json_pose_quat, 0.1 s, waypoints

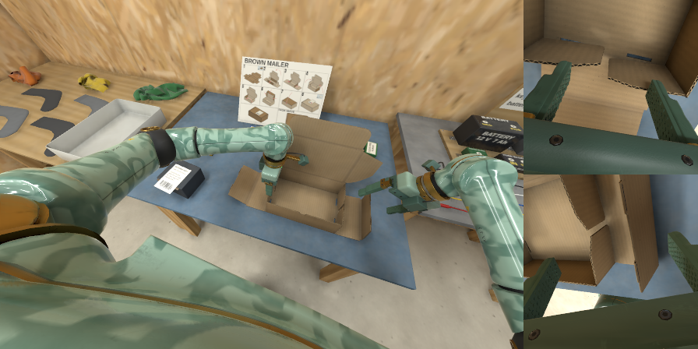R 485 -201 133, 4 43 -90, 4 -90 -43, 105. L 463 120 84, 1 0 -100, -100 -5 -1, 73. Base. Camera 128 27 600, 55 22 -80, 37 -93 0
{"right": {"position": [0.485, -0.201, 0.133], "rotation": [0.221, -0.975, -0.017, -0.024], "gripper": 0.105}, "left": {"position": [0.463, 0.120, 0.084], "rotation": [0.001, -0.725, 0.689, -0.005], "gripper": 0.073}, "base": [0.000, 0.000, 0.000]}

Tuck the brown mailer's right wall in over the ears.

{"right": {"position": [0.485, -0.195, 0.097], "rotation": [0.267, -0.963, -0.024, 0.002]}, "left": {"position": [0.463, 0.120, 0.078], "rotation": [0.009, -0.725, 0.688, -0.010], "gripper": 0.074}}
